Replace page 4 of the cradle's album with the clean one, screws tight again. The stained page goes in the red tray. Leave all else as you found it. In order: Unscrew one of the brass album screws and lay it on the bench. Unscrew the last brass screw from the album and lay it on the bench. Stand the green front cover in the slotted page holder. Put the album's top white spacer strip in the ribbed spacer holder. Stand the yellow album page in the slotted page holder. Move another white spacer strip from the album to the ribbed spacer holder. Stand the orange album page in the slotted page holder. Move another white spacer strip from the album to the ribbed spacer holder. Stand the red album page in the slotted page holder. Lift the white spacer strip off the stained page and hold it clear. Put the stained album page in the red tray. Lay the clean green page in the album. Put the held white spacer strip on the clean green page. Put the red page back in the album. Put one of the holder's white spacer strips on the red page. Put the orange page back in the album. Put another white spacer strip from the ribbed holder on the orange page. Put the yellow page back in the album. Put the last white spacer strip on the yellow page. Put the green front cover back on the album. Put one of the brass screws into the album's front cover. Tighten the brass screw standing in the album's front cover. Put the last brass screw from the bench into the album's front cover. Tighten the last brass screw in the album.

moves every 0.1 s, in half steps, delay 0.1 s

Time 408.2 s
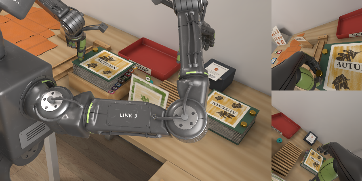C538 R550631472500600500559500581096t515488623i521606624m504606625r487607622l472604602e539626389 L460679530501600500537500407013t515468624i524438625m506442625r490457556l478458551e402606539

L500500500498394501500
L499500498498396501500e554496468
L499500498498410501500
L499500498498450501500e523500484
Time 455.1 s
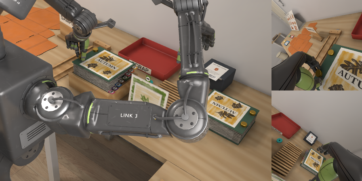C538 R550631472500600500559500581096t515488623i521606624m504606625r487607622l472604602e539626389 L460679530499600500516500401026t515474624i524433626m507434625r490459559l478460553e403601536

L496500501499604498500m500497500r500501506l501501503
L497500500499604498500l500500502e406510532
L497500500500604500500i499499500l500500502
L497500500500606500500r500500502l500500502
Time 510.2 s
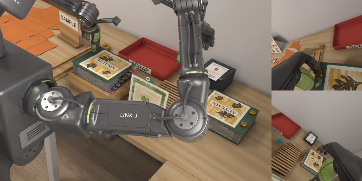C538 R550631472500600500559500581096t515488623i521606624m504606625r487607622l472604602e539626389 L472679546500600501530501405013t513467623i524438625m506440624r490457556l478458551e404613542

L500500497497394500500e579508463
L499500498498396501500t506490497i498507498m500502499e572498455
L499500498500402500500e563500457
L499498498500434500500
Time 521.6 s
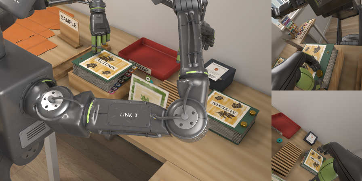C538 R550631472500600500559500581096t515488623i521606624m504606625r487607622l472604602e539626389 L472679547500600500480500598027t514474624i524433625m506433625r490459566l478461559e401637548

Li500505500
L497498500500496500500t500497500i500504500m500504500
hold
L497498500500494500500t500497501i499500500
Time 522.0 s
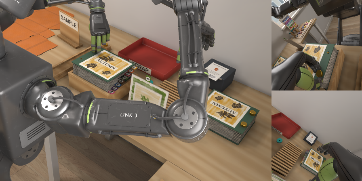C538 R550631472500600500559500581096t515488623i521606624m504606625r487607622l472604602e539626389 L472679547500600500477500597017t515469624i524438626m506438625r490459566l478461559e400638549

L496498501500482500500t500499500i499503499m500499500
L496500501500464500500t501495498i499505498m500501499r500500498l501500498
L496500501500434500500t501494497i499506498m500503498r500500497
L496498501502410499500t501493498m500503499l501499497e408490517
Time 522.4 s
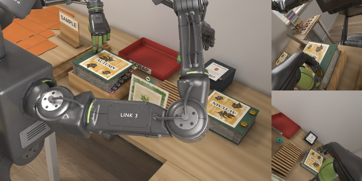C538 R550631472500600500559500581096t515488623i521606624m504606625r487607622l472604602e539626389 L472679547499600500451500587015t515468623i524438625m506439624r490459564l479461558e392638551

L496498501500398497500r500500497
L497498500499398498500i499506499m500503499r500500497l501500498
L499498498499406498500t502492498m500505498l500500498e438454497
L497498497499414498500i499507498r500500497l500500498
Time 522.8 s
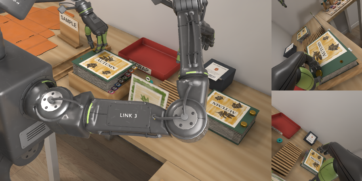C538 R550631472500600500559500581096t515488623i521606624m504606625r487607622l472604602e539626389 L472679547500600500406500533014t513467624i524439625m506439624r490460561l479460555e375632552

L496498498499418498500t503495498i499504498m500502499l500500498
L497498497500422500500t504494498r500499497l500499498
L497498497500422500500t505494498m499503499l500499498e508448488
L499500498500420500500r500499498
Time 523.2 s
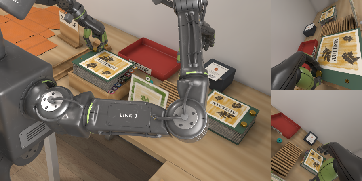C538 R550631472500600500559500581096t515488623i521606624m504606625r487607622l472604602e539626389 L472679546500600500401500483014t514468623i524440625m507438625r490459558l479459553e372621550

L497500500500416500500i499503500r500499498l500499499e538454486
L497500500500410500500t501496499i499502500l500499499
L497498500500402500500t500496499r499499499
L499498498499398498500t500495499i499504499e586474478
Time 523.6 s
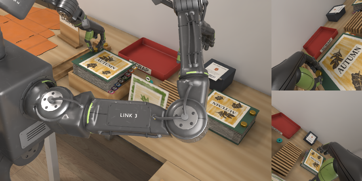C538 R551631472500600500559500581096t515488623i521606624m504606625r487607622l472604602e539626389 L472679546500600500438500422014t516467623i524439625m506438625r490458556l478458551e383614547

L499498498499394498500t500496499r500499500
L499498498498394501500t501495499r500499500e596486469
L499500498498396501500t501495499i499503499
L497500497500396500500t501494499
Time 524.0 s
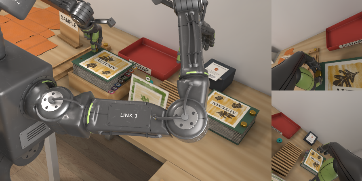C538 R550631472500600500559500581096t515488623i521606624m504606625r487607622l472604602e539626389 L472679546500600500500500400014t515467623i524440625m506438625r490457556l478458551e403611541

L496500498500396500500t501493498i499503499m500505498e580516467
L497498497498398501500t501492498i499505499m500506498
L497498497498398501500e567512462
L497500497498412501500i499506498e556504464
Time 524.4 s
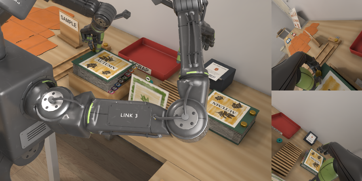C538 R550631472500600500559500581096t515488623i521606624m504606625r487607622l472604602e539626389 L472679546500600500570500428014t514467623i524438626m506438625r490457556l478458551e418614534

L499498498500452500500
L499498498t503493498i498507497m500504498
Lt504493498
hold
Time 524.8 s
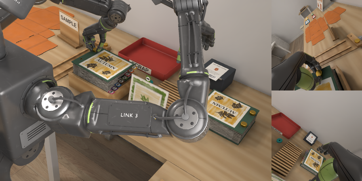C538 R550631472500600500559500581096t515488623i521606624m504606625r487607622l472604602e539626389 L472679546499600500588501453013t513466623i524438625m506439624r490457556l478458551e421614532

Lt503496499i499504499m500502499
L499498498500502500500t500499500i500501500m500501500
L499498498500510500500t500502500i500498500m500498500
L497498500500524500500t500504500i500497500m500496500
L497498500500546497500t500505500i500496500m500496500
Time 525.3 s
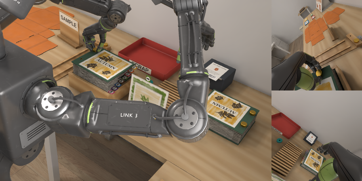C538 R550631472500600500559500581096t515488623i521606624m504606625r487607622l472604602e539626389 L472679546499600500584501445017t513468623i525435626m506437624r490457556l478458551e420613532

L496498501500574497500t500503500e461468512
L496498501500596500500
L494498500500602500500i500499500r500500501l500500501
L497498500502602499500t500501500r500501501l500501501
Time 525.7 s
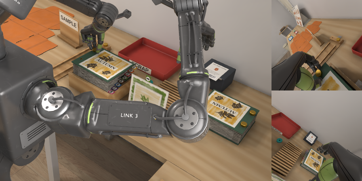C538 R550631472500600500559500581096t515488623i521606624m504606625r487607622l472604602e539626389 L472679546499600500543500410024t513471623i525431626m506434625r490457556l478458551e409607537

L500498500500604497500i500502499r500501501e419490531
L503496497499604498500i501505498
L507496496499606498500i501506498e409510532
L514496491499608496500i503508498e411522528
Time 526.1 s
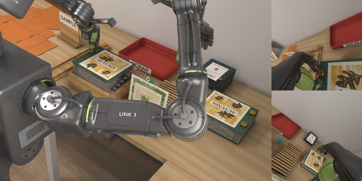C538 R550631472500600500559500581096t515488623i521606624m504606625r487607622l472604602e539626389 L469679548498600500471500404026t513471623i521427626m506434625r490458557l478459552e390607543

L517496486499606496500t501503501i504506499m501498500r500502509l501502508e418528524
L520496481499604496500i505504500m501498501e433534520
L522500474496596495500t501502501e453536516
L523502468495590497500
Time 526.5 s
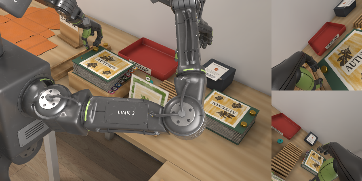C538 R549631473500600500559500581096t515488623i521606624m504606625r487607622l472604602e539627389 L468678551499600503416500446027t514474624i517432624m506433625r490460565l479461559e374613547

L522502461493586498500t501497500i506497501m500501500
L508500491498578501500t501500500i501500500m500500499e487570522
L497500505499576498500t500501500i501501500e497594524
L492502512499580498500m500499500e517606520
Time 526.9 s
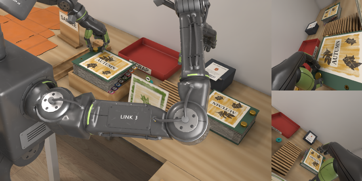C538 R551631470499600501559500580096t515488623i521606624m504606625r487607622l472604602e539626388 L473678545499600501400499503027t516473624i523431625m506433625r490460566l479461560e373626551

L492502509500590500500e543588511
L498500501500600500500
L502496496500604500500
L502496496500606500500
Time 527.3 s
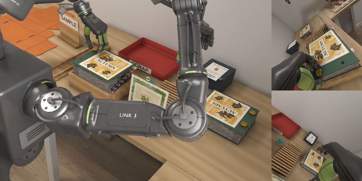C538 R550631472500600500559500581096t515488623i521606624m504606625r487607622l472604602e539627390 L472679547500600500423500564028t515475624i524433625m506432625r490460566l479461560e385640552

L500498497502606499500e610492478
L499498498502582499500
L497498500503540500500
L496502501501510502500
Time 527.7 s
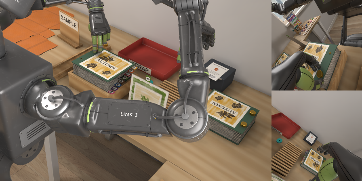C538 R551631472500600500559500581096t515488623i521606624m504606625r487607622l472604602e539626389 L472679546500600499479501598028t515475624i524433625m506432625r490460566l479461560e401639549

hold
hold
L497498500t500495500i500505500m500505500
L497498500500498500500
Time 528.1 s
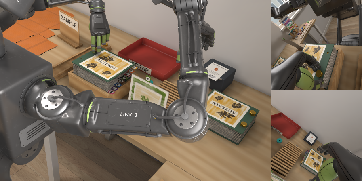C538 R550631472500600500559500581096t515488623i521606624m504606625r487607622l472604602e539626389 L472679547500600499480501598028t515475624i524433625m506432625r490460566l479461560e401639548

L497498500500496500500i500505500m500505500
L497498500502496499500t500496500i500503500m500504500
L497498500502496499500t500498499i499501499m500501499l500500499
L496498501500494500500t500495499i499503499m500502499r500499498l500500498
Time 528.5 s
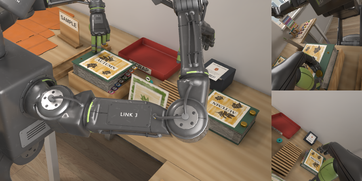C538 R550631472500600500559500581096t515488623i521606624m504606625r487607622l472604602e539626389 L472679547500600500477500597017t515469624i524437626m506438625r490460566l479461560e400639549

L496498501500482500500t500494498m500502498r500500497l501500497
L497498500500462500500i499504499m500503499e459498511
L497498500500434500500t501494499i499505499m500504499r500500497l501499497
L496498501500410500500t501494498r500500497
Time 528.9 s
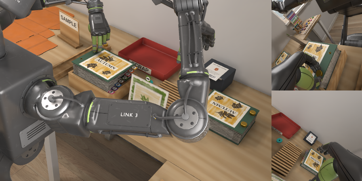C538 R550631472500600500559500581096t515488623i521606624m504606625r487607622l472604602e539627389 L472679547500600500458500591015t514467623i524438625m506438624r490460563l479461557e392639551

L496498501499398498500t502493498i499506499m500504499l501500498e407484513
L496498498499398498500t503492498m500505498r500500497l500500498
L497498500499404498500t503491498i499507498l500500498e436456499
L499500498499412498500r500499497l500500498
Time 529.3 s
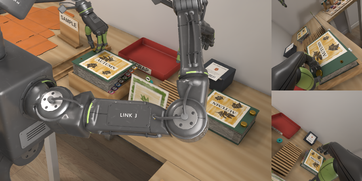C538 R550631472500600500559500581096t515488623i521606624m504606625r487607622l472604602e539626389 L472679547499600500408500540014t514467623i524438626m506439625r490460560l479460554e375633553

L496500498500418500500l500499498
L497500497500420500500t505491497r500499498
L497500497500420500500e509450489
L497500497500416500500
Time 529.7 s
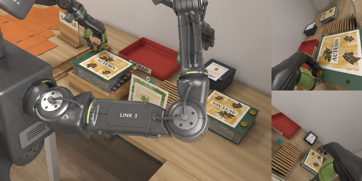C538 R550631472500600500559500581096t515488623i521606624m504606625r487607622l472604602e539626389 L472679547500600500404500473013t512467623i524439625m506440624r490459557l479459552e372623551

L497500497500414500500t507491498r499499499l500499499e541460489
L499502496498410501500
L499502498498402501500
L500502497500396500500e593472477
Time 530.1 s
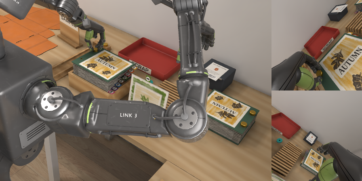C538 R550631472500600500559500581096t515488623i521606624m504606625r487607622l472604602e539626389 L472679546500600500433500426013t515467624i524439625m506438625r490458556l478458551e383616548

L499500498501394502500
L496500498500394503500
L496500498498394501500t501492497i499502499r500499499e589500469
L496500498498394501500t500494498m499505498
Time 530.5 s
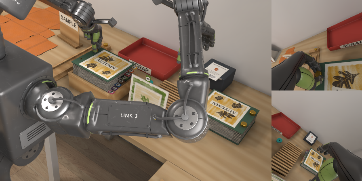C538 R551631472500600500559500581096t515488623i521606624m504606625r487607622l472604602e539626389 L472679546501600500513500401013t518466624i524441625m507437625r490458556l478458551e403614542

L496500498498396501500t499493498m499506498e581508463
L497500497498396501500t500494498m500505498e575496455
L497498497500398500500t500493498i499504499e569492452
L500498497500420500500t501494498m500504499e552498462
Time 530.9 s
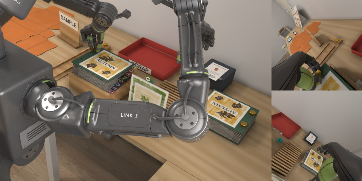C538 R550631472500600500559500581096t515488623i521606624m504606625r487607622l472604602e539626389 L472679546500600500572500431014t516467624i524438625m506438625r490457556l478458551e418613534

L500498497500460500500
hold
Lt503493498i499506498m500505498
Lt503491498i499507498m500506498
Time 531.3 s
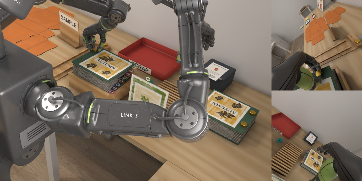C538 R550631472500600500559500581096t515488623i521606624m504606625r487607622l472604602e539626389 L472679546499600500588501453014t515467623i524438625m506438625r490457556l478458551e421614531

Lt501496499i499503499m500503499
L499500498500504500500t499500500i499500500m499500500
L499500498499514498500t499503500i500498500m500498500
L499500498499530498500t500505500i500496500m500496500
L497500500500554500500t500504500m500496500
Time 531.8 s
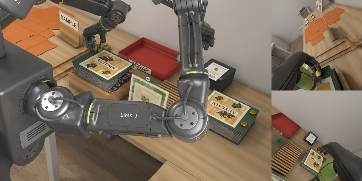C538 R550631472500600500559500581096t515488623i521606624m504606625r487607622l472604602e539626389 L472679546500600500583500444019t515469623i524435625m506436625r490457556l478458551e420613532

L496498501502580499500t500502500m500497500
L496498501502598499500i500499500m500498500e440468522
L494498500499602498500
L496498498500602500500e425480529
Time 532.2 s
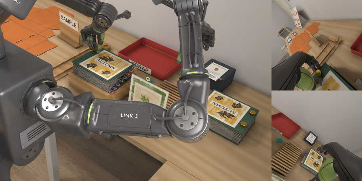C538 R550631472500600500559500581096t515488623i521606624m504606625r487607622l472604602e539626389 L472679546500600501540501408024t515471623i524431626m506433625r490457556l478458551e408607537

L500498497500604500500i500504499
L505498496499606498500i501506499e412502532
L509498495499608496500i501508498
L514498491499606496500i503509498e412524529
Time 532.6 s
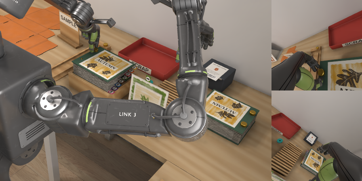C538 R549631472500600500559500581096t515488623i521606624m504606625r487607622l472604602e539626389 L469679548498600501467500406026t515471623i520428626m506433625r490457556l478458551e389607544

L520498486497606497500e423530523
L523498481496602495500i506503500m501501500r500502510l501503508e437532518
L524500472496594495500t500495499i505502500m501503499r500502508l501502507
L523500465495588497500t501490498i505502500m500505499r500501503l501501503
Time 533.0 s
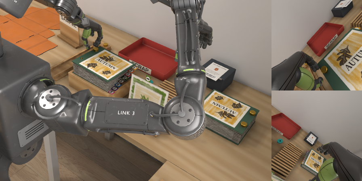C538 R549631474500600500559500581096t515488623i521606624m504606625r487607622l472604602e539626389 L469679552499600503411500455020t515470623i518436624m506434625r490459563l479461557e374613548

L521502459493584498500t500504501i506496501m500498500r500501503l500500503
L503498497499574498500i502498501m500496501r500500502l500500502e484574521
L498498507497572497500t501506501r500500502l500501502e498594523
L495502510497580500500r500500502l500500501e521606519
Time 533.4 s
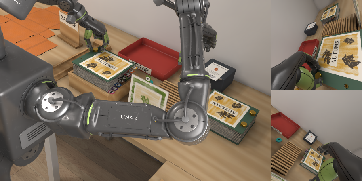C538 R551631470500600501559500581096t515488623i521606624m504606625r487607622l472604602e539626389 L473679545500600501400500505026t515474624i524432625m506433625r490460565l479461559e373627551

L495500507500592500500t500501500e545584509
L498500501500600500500t500499500
L500498497500604500500
L502498496502606499500
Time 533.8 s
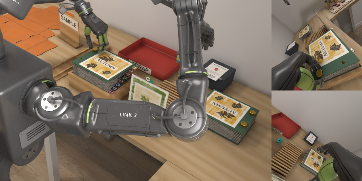C538 R550631472500600500559500581096t515488623i521606624m504606625r487607622l472604602e539627389 L472679547500600499425500566028t515475624i524432626m506432625r490460566l478461559e386640552

L500498497502606499500e607492475
L499498498500576500500
L497498500501536502500
hold
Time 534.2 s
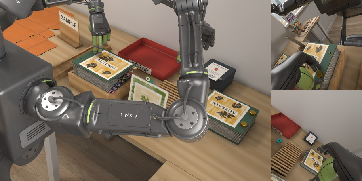C538 R551631472500600500559500581096t515488623i521606624m504606625r487607622l472604602e539626389 L473679546500600498478502598028t515474624i524432626m506432625r490460566l478461559e401639548

L496496501
Lt500499500i500503500m500501500
L499498498t500495500i500507500m500505500
L499502498
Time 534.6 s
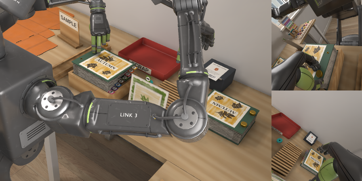C538 R550631472500600500559500581096t515488623i521606624m504606625r487607622l472604602e539626389 L472679547499600499480501598026t515474624i524433626m506432625r490460566l478461559e402639548

Lt500495500i500507499m500505500
Lt500496500m500505500
Lt500492498i499506499m500503499r500500499
Lt502477491i497512495m499509495r500500497l501500498
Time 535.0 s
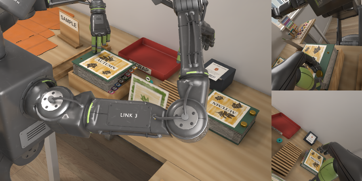C538 R550631472500600500559500581096t515488623i521606624m504606625r487607622l472604602e539626389 L472679546499600499480500598016t515470625i524439626m506439625r490460566l478461559e402639548

Lt504465483i496519492m499514492
Lt504467484r500500497l501500497
Lt505467484i497520492m500514493r500500497
L499500498502500499500t505467484r500500497l501500498
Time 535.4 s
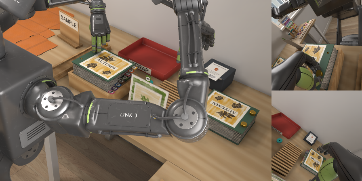C538 R550631472500600500559500581096t515488623i521606624m504606625r487607622l472604602e539626389 L472679547499600499480501598012t515467624i523439625m505441624r490460563l479461557e402639548

L499500498502496499500t505468485m500514494r500500497l500500498
L497500500500490500500t504471487i497518493m499512494r500500497l500500498
L497500500500482500500t503473489i497516494m499511495l500500498
L497500500500474500500t503476490i496515495m500510496r500499497l500499498
